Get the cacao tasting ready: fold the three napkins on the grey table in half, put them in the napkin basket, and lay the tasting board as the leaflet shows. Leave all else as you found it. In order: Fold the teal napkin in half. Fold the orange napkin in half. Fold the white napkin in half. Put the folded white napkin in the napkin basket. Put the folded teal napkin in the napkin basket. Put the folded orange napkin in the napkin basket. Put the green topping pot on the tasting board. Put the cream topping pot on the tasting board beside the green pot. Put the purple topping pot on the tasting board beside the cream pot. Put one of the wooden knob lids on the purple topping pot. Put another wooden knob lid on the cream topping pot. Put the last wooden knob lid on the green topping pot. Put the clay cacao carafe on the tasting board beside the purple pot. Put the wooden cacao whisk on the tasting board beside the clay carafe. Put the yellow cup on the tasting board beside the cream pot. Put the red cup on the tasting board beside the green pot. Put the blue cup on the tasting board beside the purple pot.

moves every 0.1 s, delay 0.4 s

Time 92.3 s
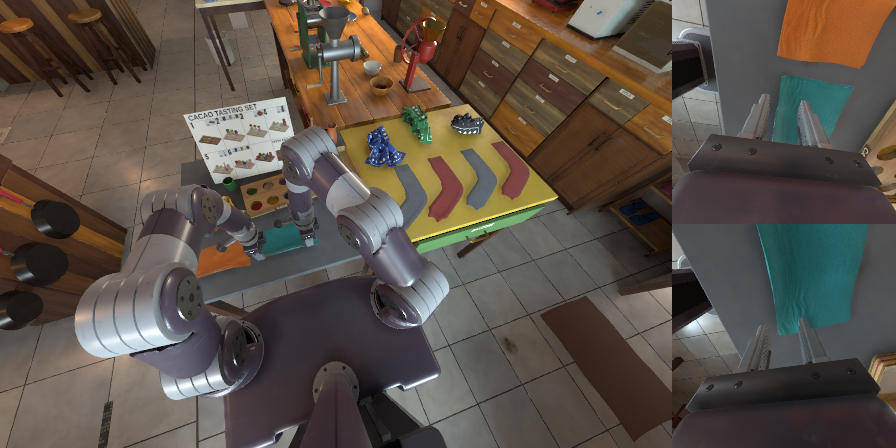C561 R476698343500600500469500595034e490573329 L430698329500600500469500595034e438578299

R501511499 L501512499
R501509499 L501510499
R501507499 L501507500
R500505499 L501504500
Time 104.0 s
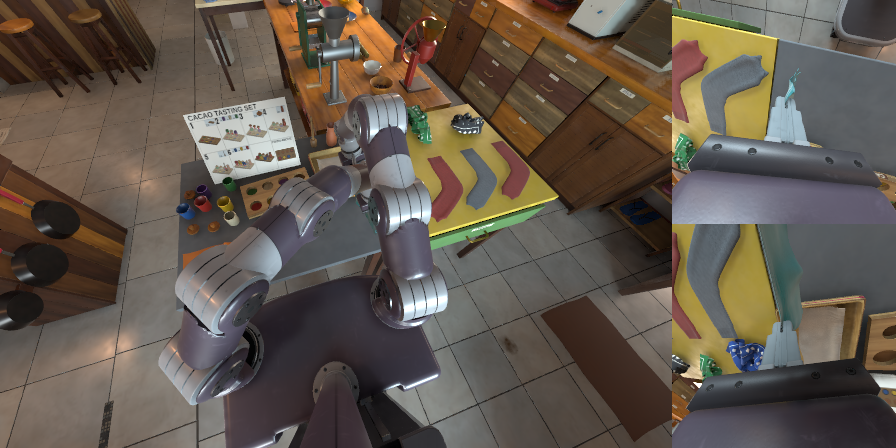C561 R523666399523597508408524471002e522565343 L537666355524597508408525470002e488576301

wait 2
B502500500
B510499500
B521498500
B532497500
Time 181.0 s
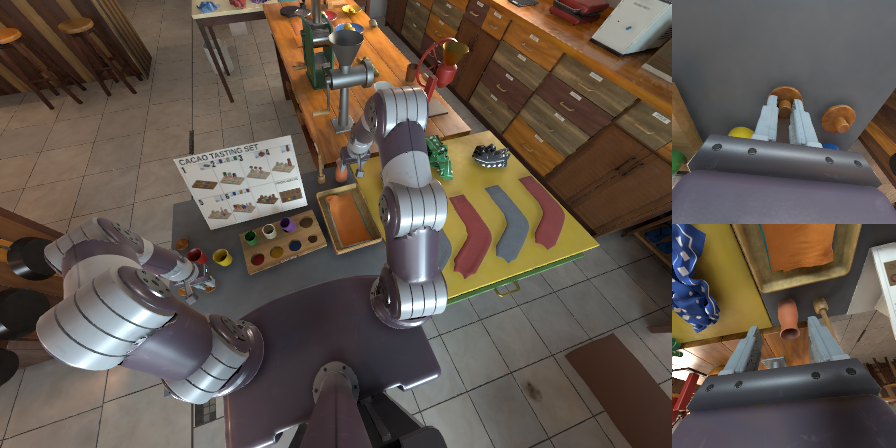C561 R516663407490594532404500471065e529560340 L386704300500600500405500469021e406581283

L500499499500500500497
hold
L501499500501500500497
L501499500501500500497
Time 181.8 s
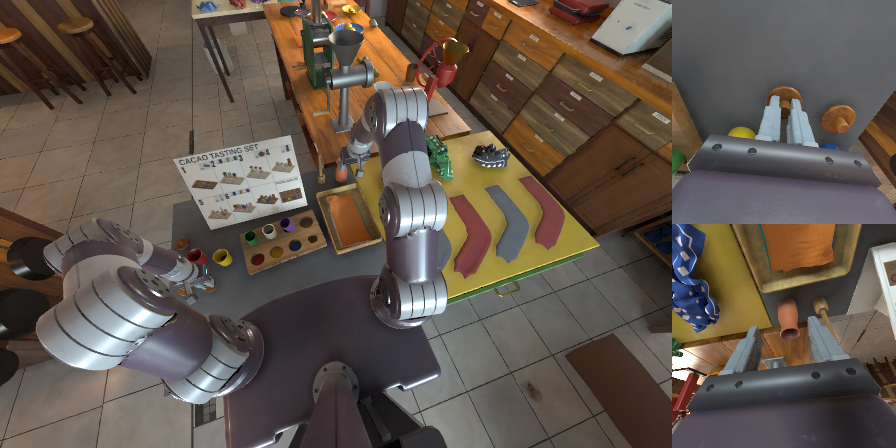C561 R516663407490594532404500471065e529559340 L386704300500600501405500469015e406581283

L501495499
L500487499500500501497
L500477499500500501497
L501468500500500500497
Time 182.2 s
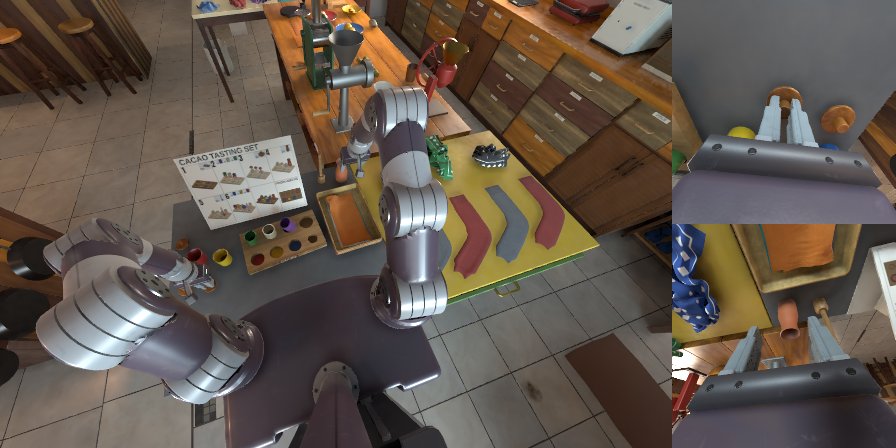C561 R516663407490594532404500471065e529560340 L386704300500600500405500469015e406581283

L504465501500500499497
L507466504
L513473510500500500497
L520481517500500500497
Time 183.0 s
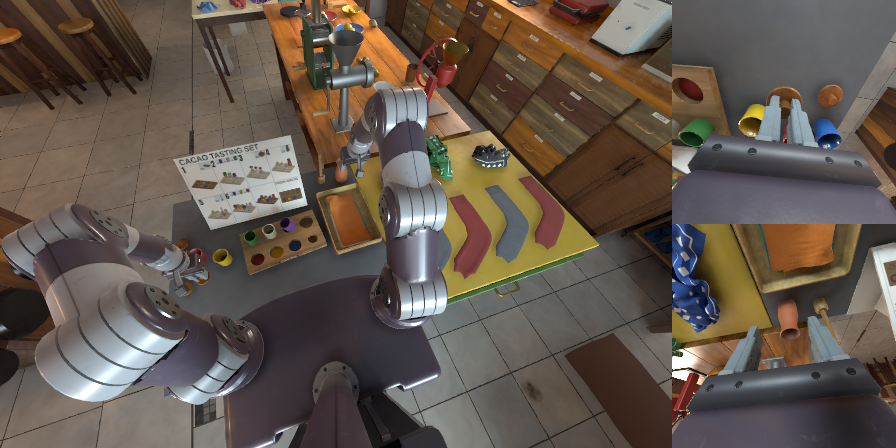C561 R516663407490594532404500471065e529560340 L391684305499600501405499469015e415565281

L529498524500501500497
L529498524500501500497
L529498524501500499497
L529498524
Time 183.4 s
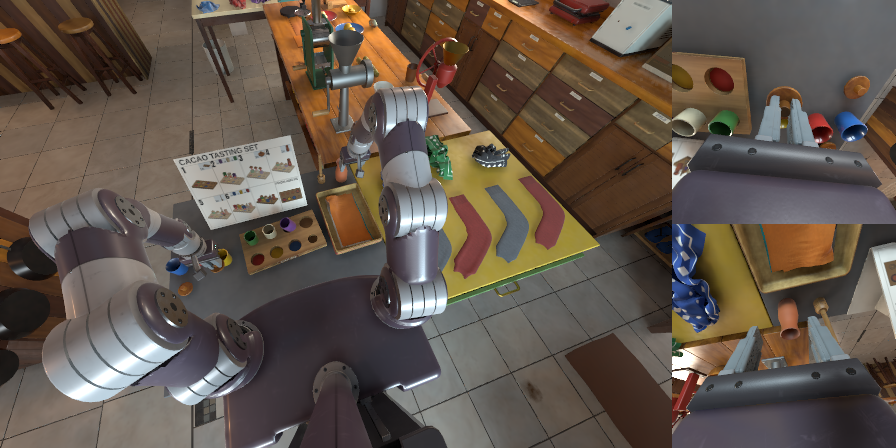C561 R516663407490594532404500471065e529560340 L402682315500600500405499469015e422564286

L529498524
L529498524
L529498524
L529498524
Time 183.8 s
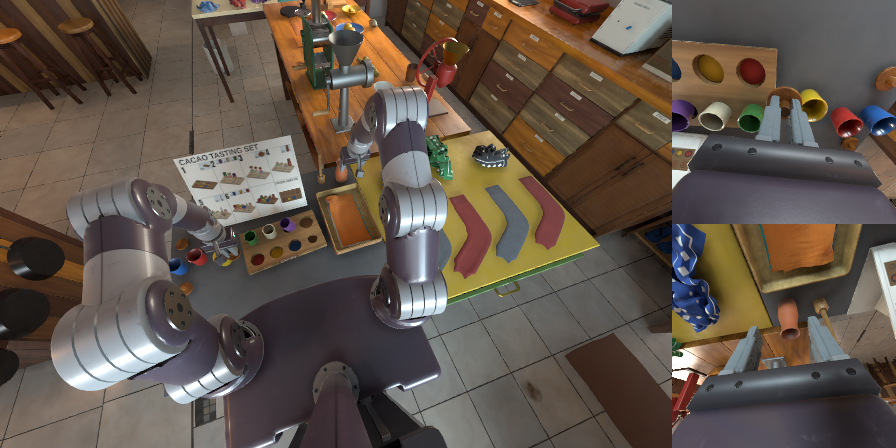C561 R516663407490594532404500471065e529559340 L414681325499600500405499470015e429565292

L529499524
L529499524
L529498523
L529498524
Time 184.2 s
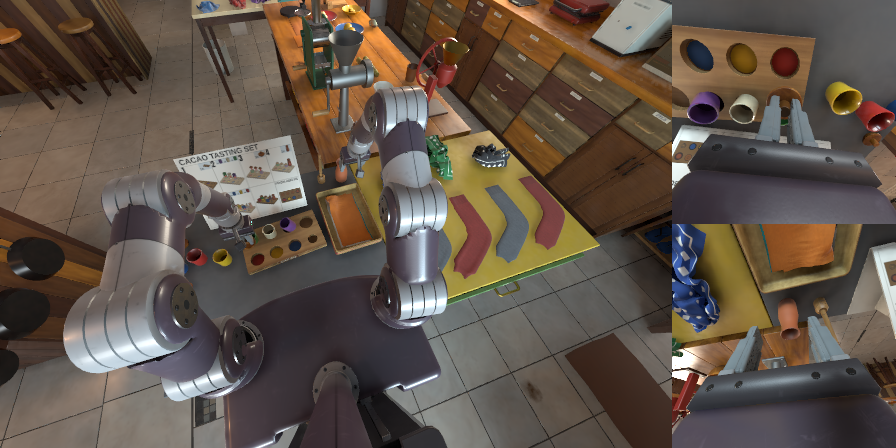C561 R516663407490594533404500471065e529559339 L426681336499600500405499470015e436566297

L529498524
L528498524
L526499522
L524501519500501500497
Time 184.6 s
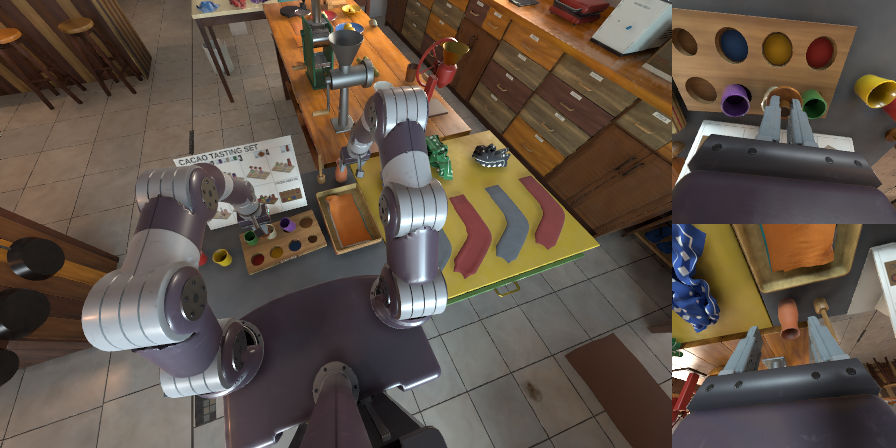C561 R516663407490594533404500471065e529559339 L438680346499600500405499470015e443569303

L519502515
L514502511501500499497
L508502506
L503501502
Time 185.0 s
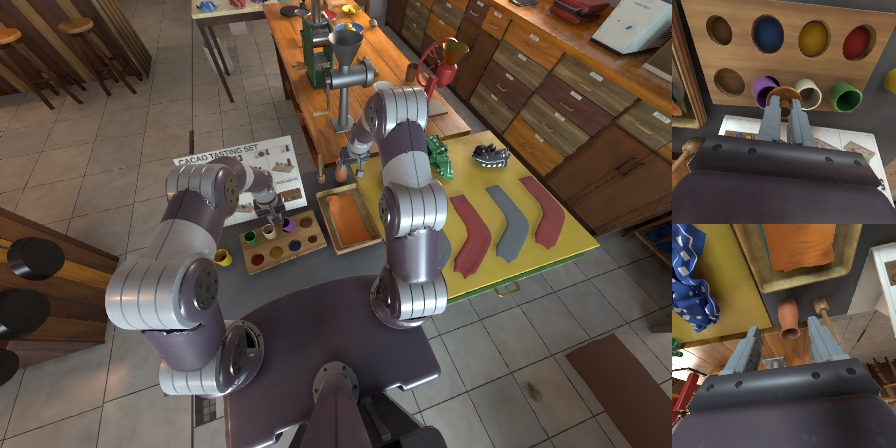C561 R515663407490594533404500471065e529559339 L448680356499600499405499470015e449573308

hold
hold
hold
hold
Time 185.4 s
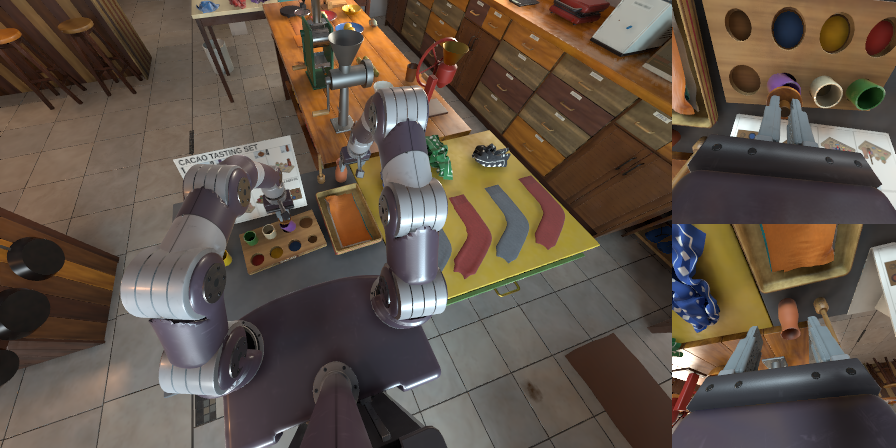C561 R515663407490594532404500471065e529559339 L452681359500600500405500470015e451575309

hold
L499499498
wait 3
R496500495500497499500 L494498497
R491501490499493497500 L488496494
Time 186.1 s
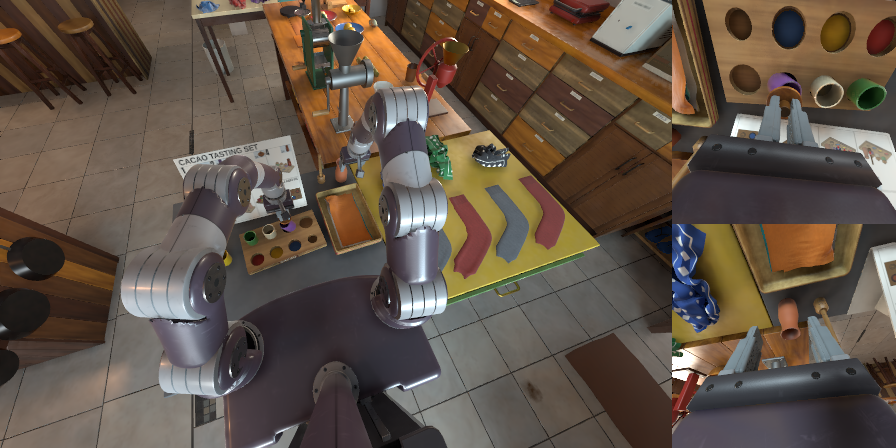C561 R515663407490594532404500471065e529559339 L452681359500600500405500470015e451575309

R486503486498489496500 L481495492
R482504483498486495500 L477494490
R481504482498485494500 L475493489
R481504482498484494500 L475493489
R481504482498485495500e493500499 L476494490e487497493
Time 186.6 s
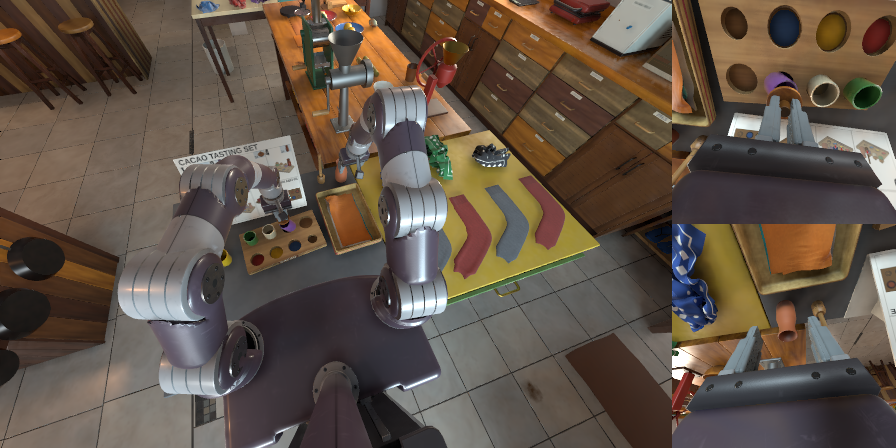C561 R512664404490595530408503462065e527559339 L448680358500600500405500470015e448573308

R480505482497485495500e485502498 L477495490e488498493
R479506481497485494500 L477496490
R478506481497485494500 L478498490
R477506481497485494500 L479498491
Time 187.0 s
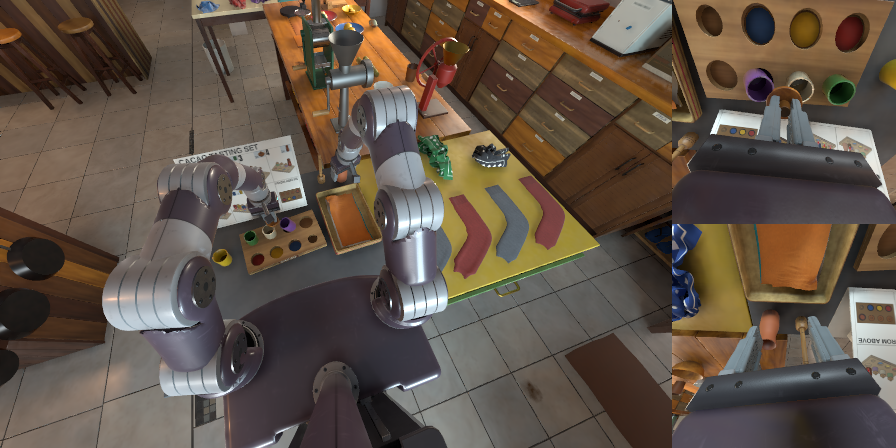C561 R505666398492596526418508444065e522559337 L439678354500600500405500470015e443570305

R476506481497485494500 L480499491
R476506481497485495500 L480499491
R477506481497486495503 L480499490
R477507481497486494500 L480499490
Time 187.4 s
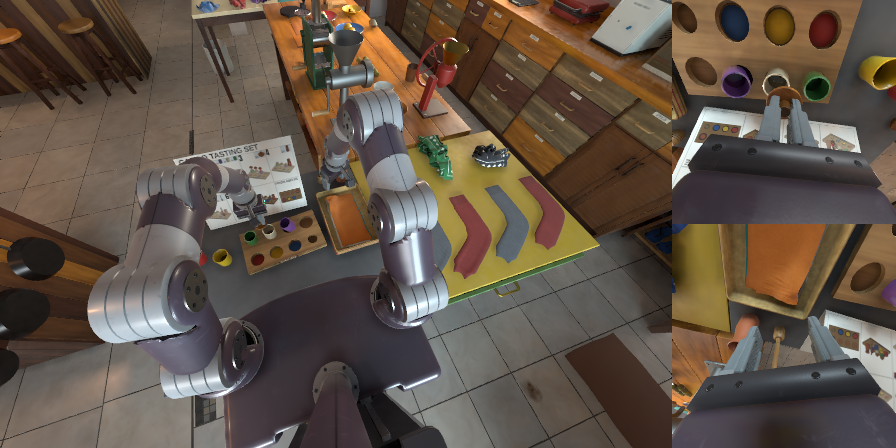C561 R497669390495598520433512427065e515560335 L429677350500600500405500470015e438569303

R477507481497485494500 L480499491
R476506482497485495500 L480499491499500501497
R477506482497485495500 L480499491
R477506482497485494500 L480499491500500500497
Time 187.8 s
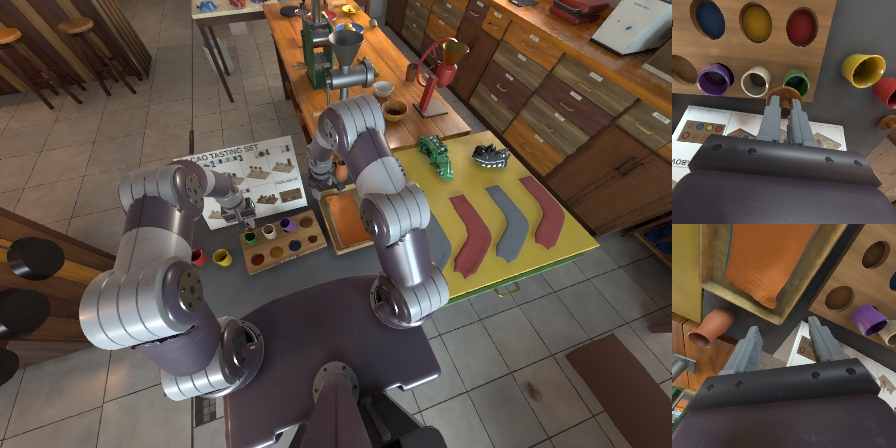C561 R487672382500599516452514414068e507562333 L421677347500600500405500470015e433568301

R477506481497485494500 L480499491500500500500
R477507482497485495500 L480499491
R478507482497486495500 L481499491
R477508483497486495500 L484499492
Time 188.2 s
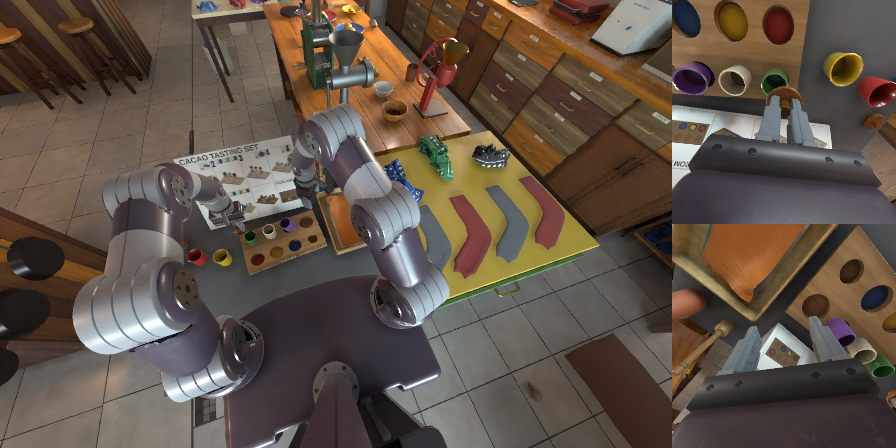C561 R477675375505599512474513404068e499565330 L412677343500600500405500470015e429568299

R477509484497485495500 L486500494
R476509486496485495500 L488500495
R476509487496485495500 L490501496
R478510488497487496500 L492501497
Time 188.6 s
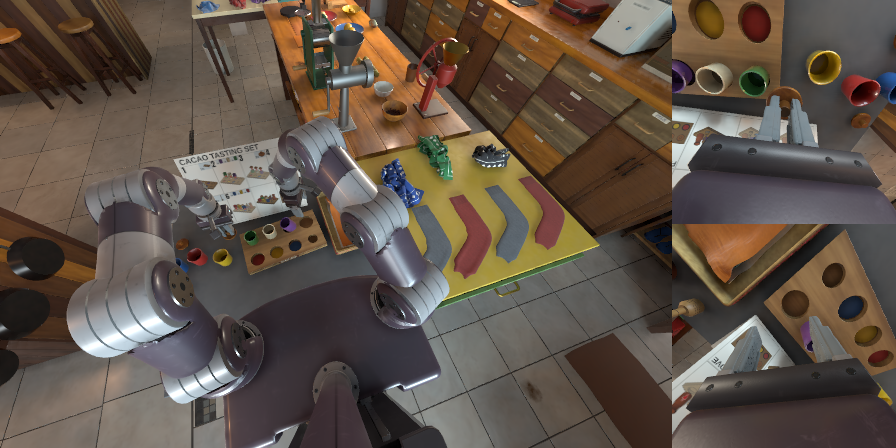C561 R467678367512599509496510401068e490570327 L404677339500600500405500470015e424568297

R481508489497489497500 L494500497
R487506491498491498500 L496500497500500501500
R491504494499494499500 L497500498500500501497
R496502497499497499500 L499499498500500500497
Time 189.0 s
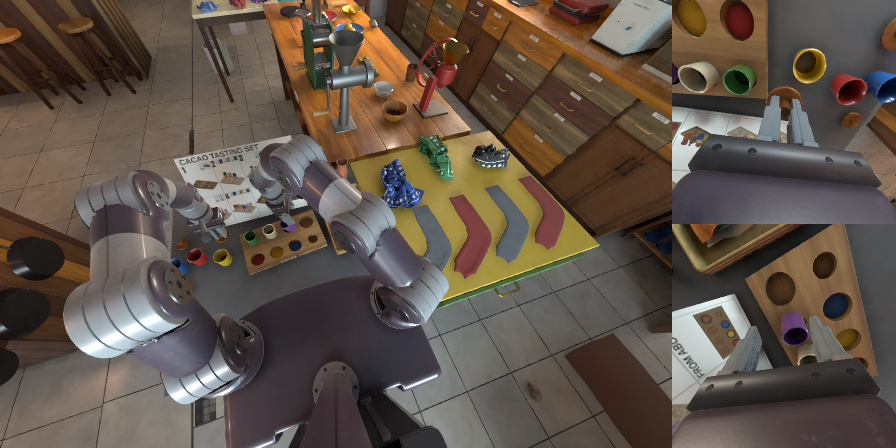C561 R456682362518598507518504402068e483578324 L398678338500600500405500470015e422569297

hold
hold
hold
hold
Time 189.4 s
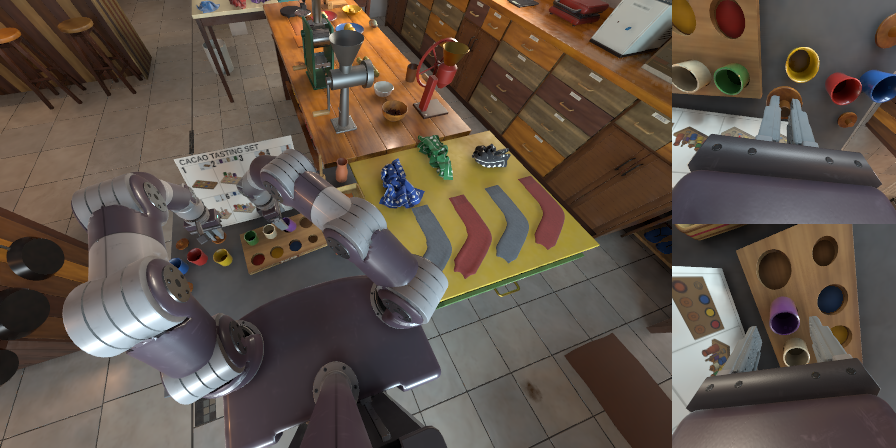C561 R451685359521598507530500404068e479583323 L396678337500600500405500470015e421570297

hold
L501499500500500500497
L501499500500500500497
R502499500
R503499500 L502499499500500501497
L502499499500500501497
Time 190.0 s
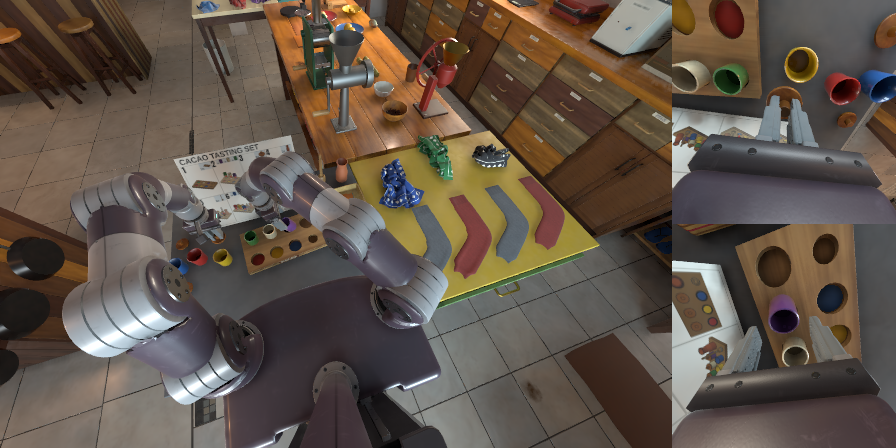C561 R451685359521598506530500405068e479583323 L396678337500600500405500470015e420570297

L501499499500500500497
L501498499
hold
R502501499
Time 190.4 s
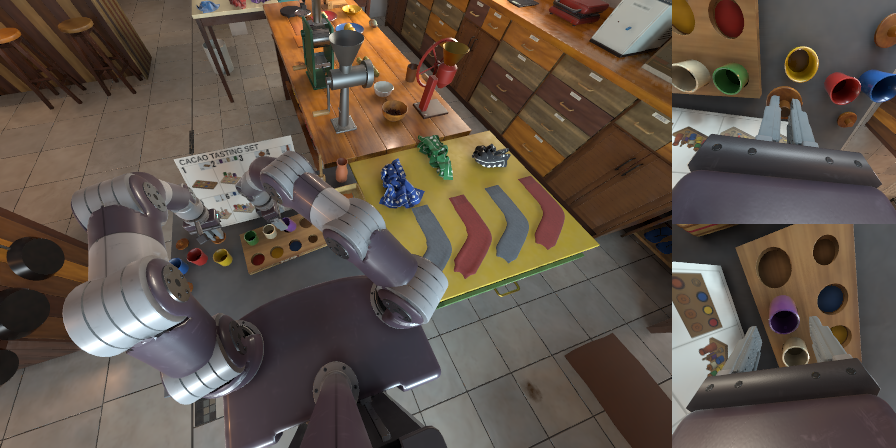C561 R451685359521598506530500405068e480583323 L396678337499600499405499470015e421570297

R503504500501500499500
R503505500501500498496
R503505500
R503504500500499499500
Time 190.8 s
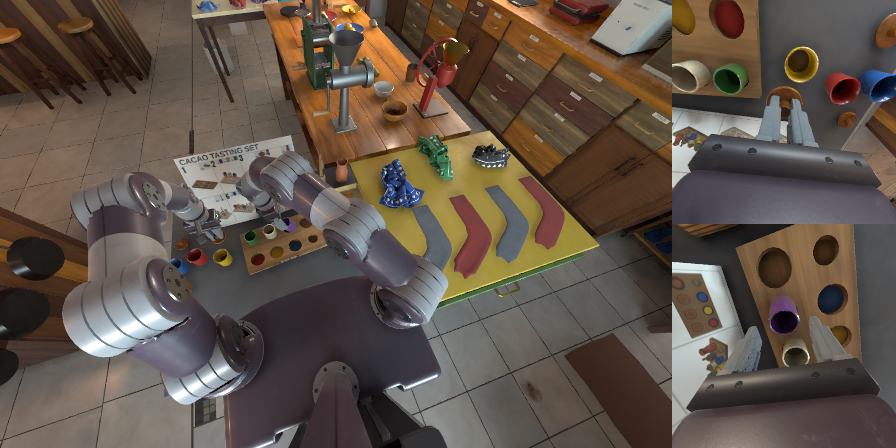C561 R451686359521597507530500405068e480583323 L396678337500600499405500470015e421569297

R503504500501499499500 L501499499500500500497
R503504499501500499500 L501499499500500500497
R504505499
R504505500500500499500 L501499500500500500497
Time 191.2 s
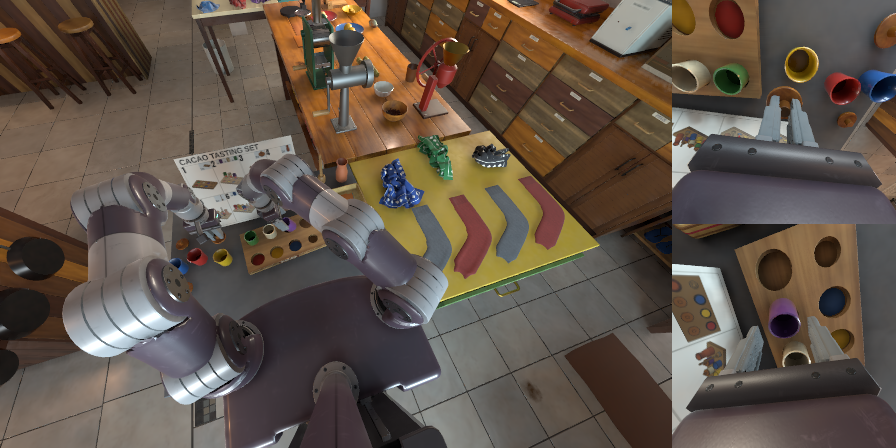C561 R452688359523597507530500405064e479585323 L396678337500600499405500470015e421569297

R503505500 L502499500500500500497
R502505500
R503504500501500500500 L501499499501500501497
R503504500501500499500 L501499499501500501497
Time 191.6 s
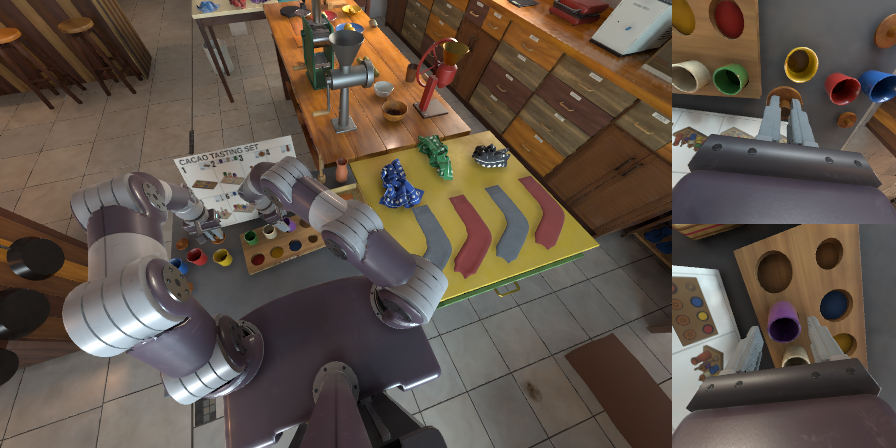C561 R453690359525596508530500405064e478587323 L396678337500600499405500470015e420570297

R503504499500500499497 L501498499500500500497
R503505500500500500500
R503505500
R502505500
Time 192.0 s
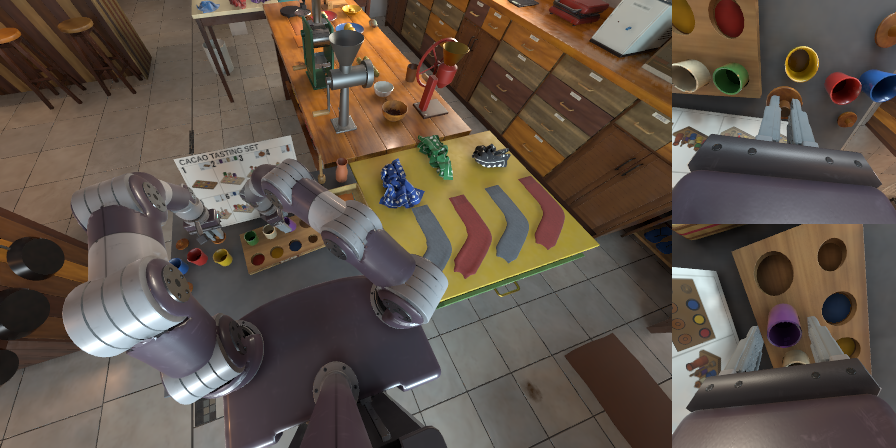C561 R454693360526596509530500405064e478589324 L396678337500600500405500470015e421569296

R502504500
R503504500
R502503499 L502499499500500500497
L502499499500500500497
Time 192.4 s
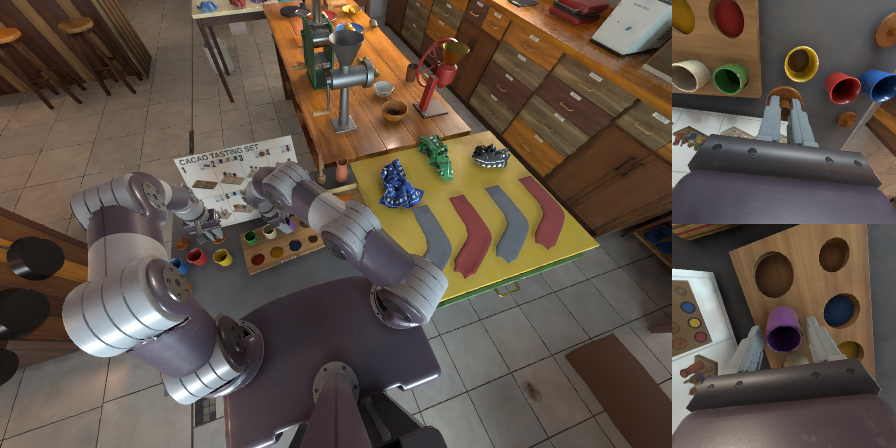C561 R454695360526596508530500405061e478591324 L396678337500600500405500470015e421569296

R501500499 L501499499
L501499499500500500497
L501499499500500500497
hold
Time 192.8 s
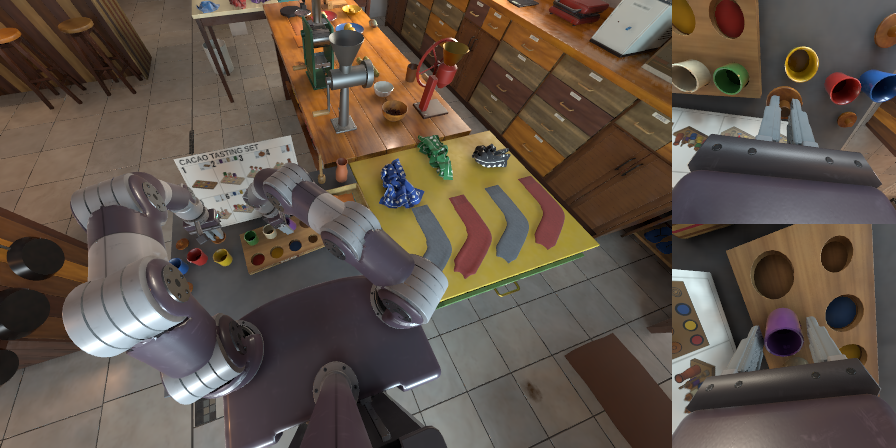C561 R454697360526596508530500405061e478592324 L396678337500600500405500470015e421569296

L501499500500500500497
L501499500500500500497
hold
L502498499500500501497
L502498499500500501497
L501499499500500500497
hold
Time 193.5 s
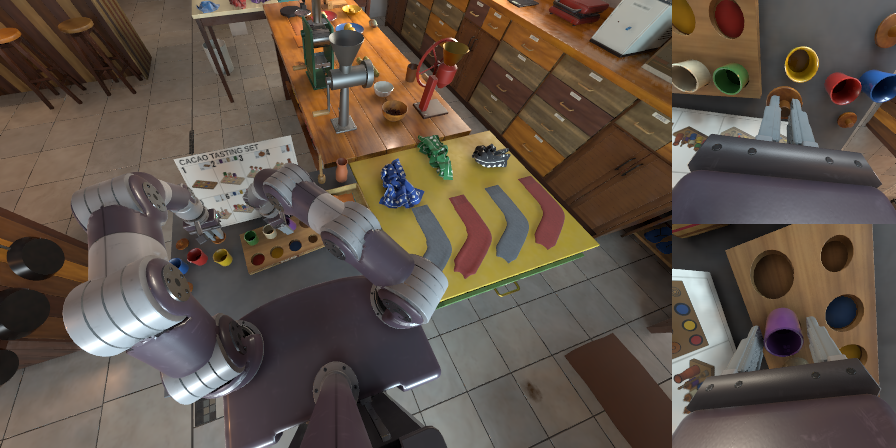C561 R455697360526596508530500405061e478592324 L396678337500600499405500470015e420570297

hold
R501499500500500500496
hold
R502499499500500500496
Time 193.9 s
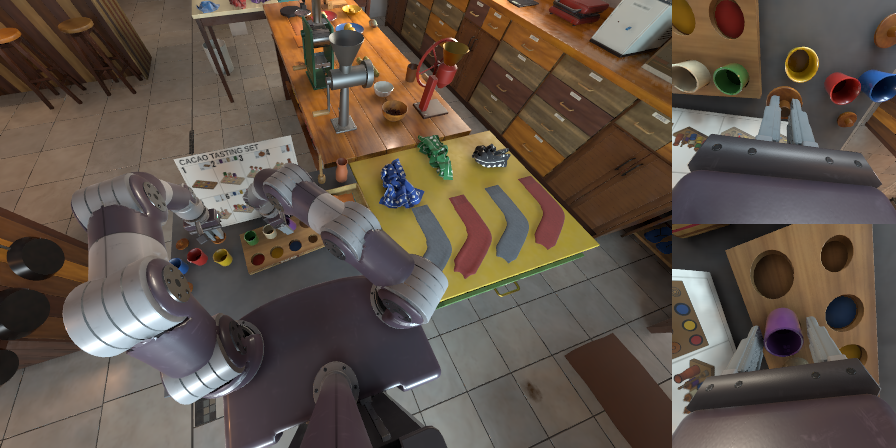C561 R454697360526596508530500405061e478592324 L396678337500600499405500470015e420570297

hold
R501499499500500500496
hold
R501499500500500500496 L501499499500500500497
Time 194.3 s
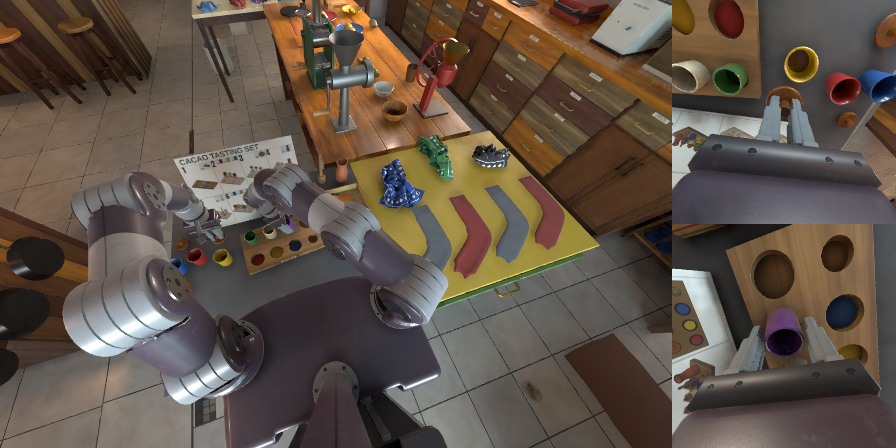C561 R455697360526596508530500405053e478592324 L396678337500600499405500470015e421570297

L502498499500500500497
R501499499500500501496
R501499499
L501499500500500500497
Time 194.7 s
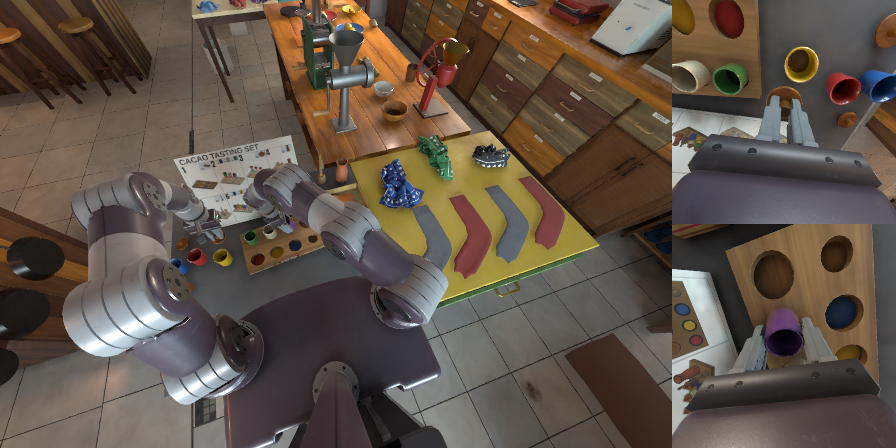C561 R455697360526596508530500405047e478592324 L396678337500600499405500470015e421570297

L501499500500500500497
L501499499
L501499499501500501497
L501499499501500501497
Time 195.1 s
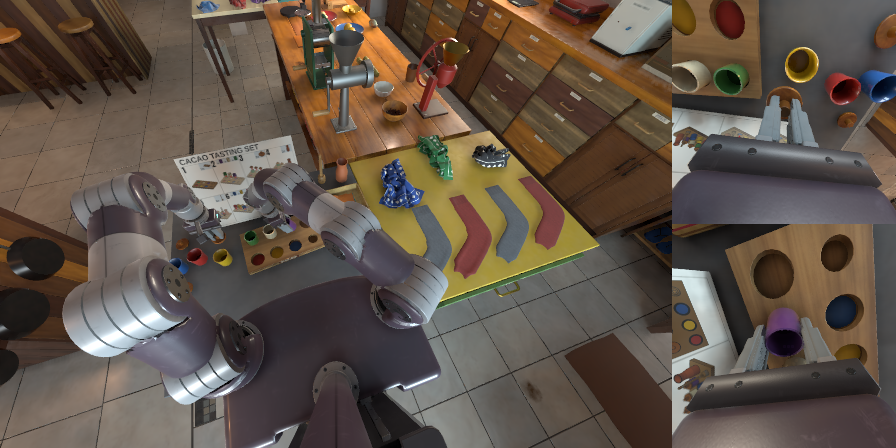C561 R454697360526596508530500405047e478592324 L396678337500600499405500470015e421570297

L501499499500500500497
R502497499
R501494499500500501500
R501491499500500503500
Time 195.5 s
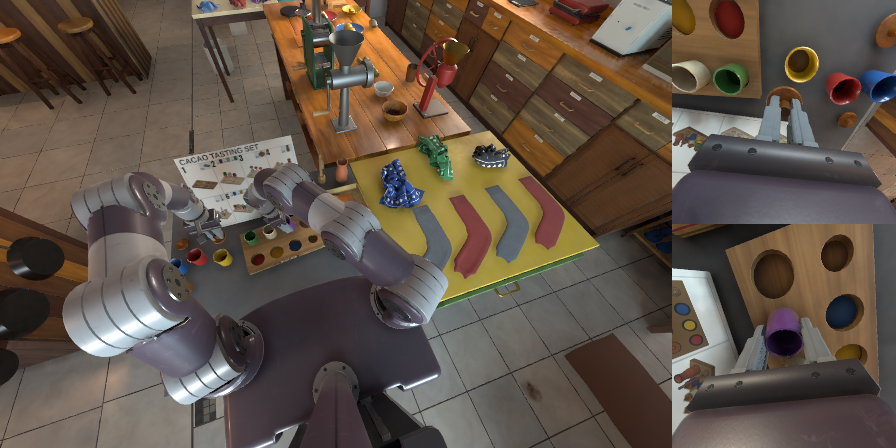C561 R455697360526596508530500405047e478592324 L396678337500600500405500470015e421569296

R501489499499500504500
R501488500498501506500
R501490500497501508500
R501493500497500510500 L502499500500500500497
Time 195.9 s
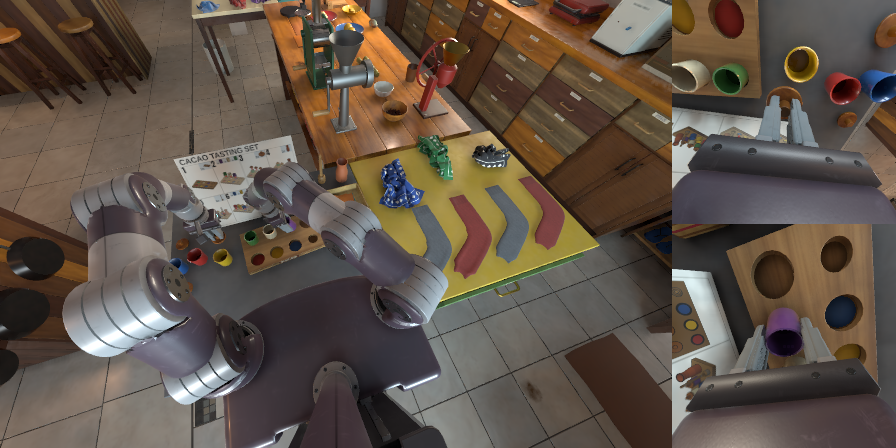C561 R454695360525597508530500405047e479589324 L396678337500600500405500470015e421570296

R501494500497500511500 L502498500500500500497
R501495500497500511500 L501498499
R501495499496500511500 L501499499500500500497
R501496499496500510500 L501499499500500500497
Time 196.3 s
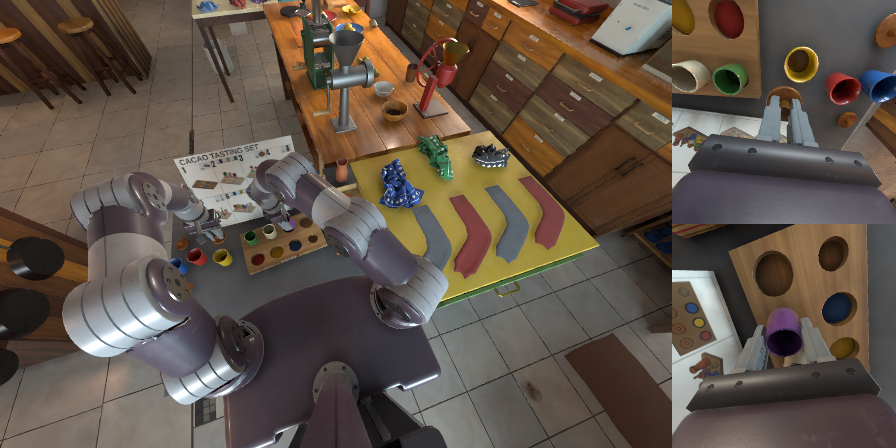C561 R454692360515599505530500405047e482583326 L396678337500600500405500470015e421570297

R501497499497500509500
R501498500498500508500 L501499499500500501497
R500499500499500506500 L501499499500500501497
R500499499499500504500 L501499499500500500497
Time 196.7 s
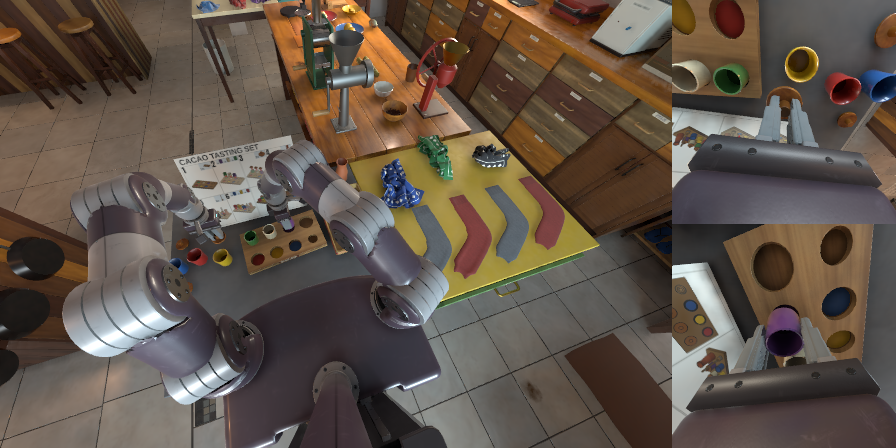C561 R454690360499600500530500405047e487579329 L396678337500600499405500470015e420570297

R501499499
hold
hold
hold
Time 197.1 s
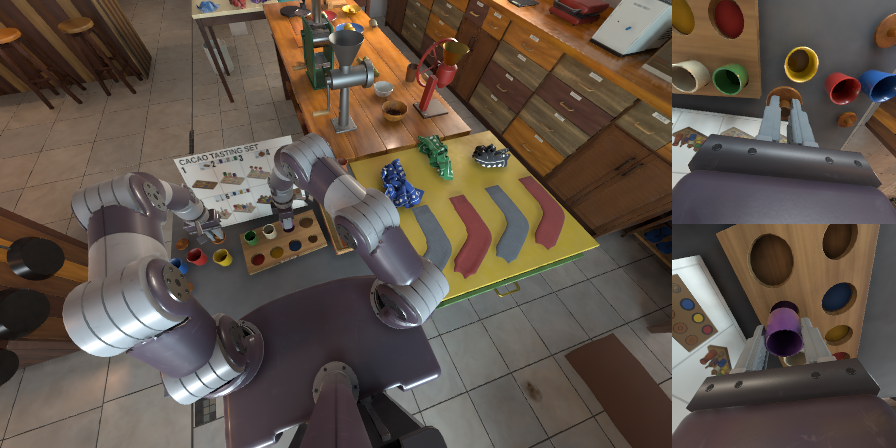C561 R454690360489599497530501405047e489578330 L396678337500600499405499470015e420570297

R501500498
R501502498 L502498499500500500497
R501504498 L502498499500500500497
R500504498 L501499500
R500505498 L501499500500500500497
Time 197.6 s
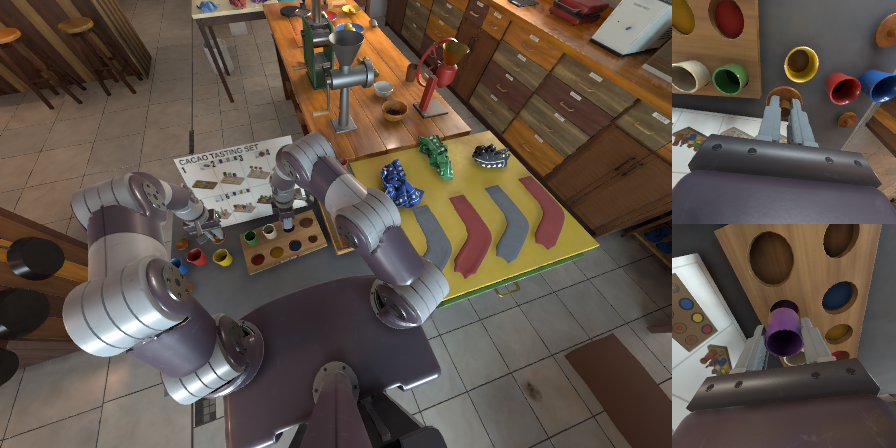C561 R454690360488599497530500405047e490578330 L396678337500600499405500470015e420570297

R501505499 L501499499501500500497
R501504499500499501500
R501504499
R501504499500500500500 L501499499500500500497
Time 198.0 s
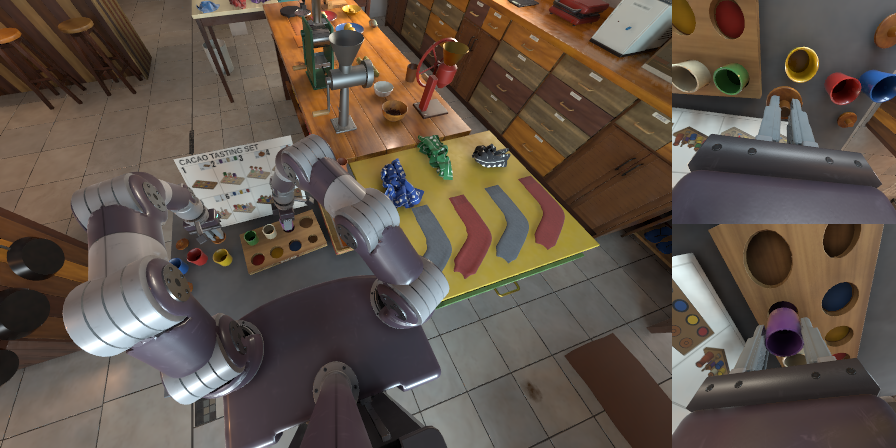C561 R453692359488599497530500405047e489579330 L396678337500600499405500470015e420570297

R501504499 L501499500500500500497
R501504499 L501499500500500500497
R501505499
R501505499 L501498499500500501497
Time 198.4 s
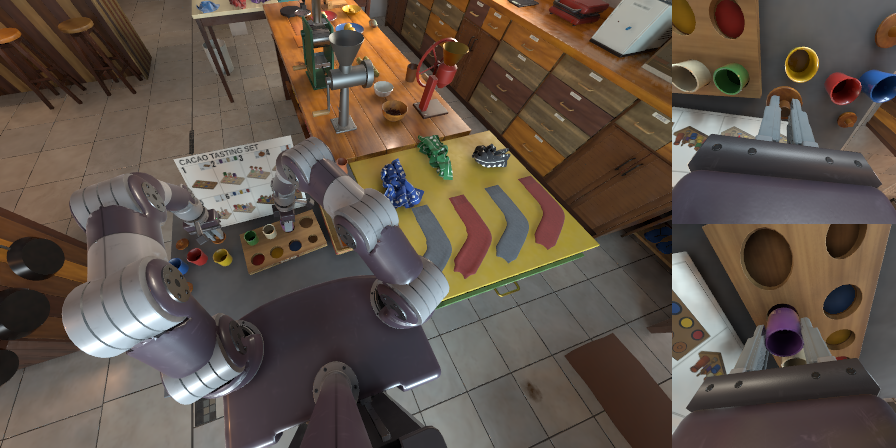C561 R453695359488599496530500405047e489581331 L396678337500600500405500470015e420569296

R501504500 L501498499500500501497
R501504500 L502499499500500500497
R501504499
R501504499
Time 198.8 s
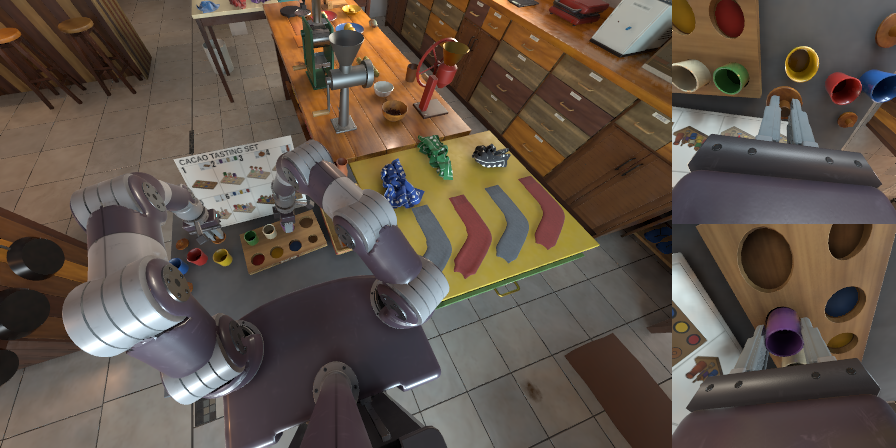C561 R454697359488599496530500405047e488583331 L396678337500600500405500470015e421569296

R501499499
hold
hold
L501499499500500500497
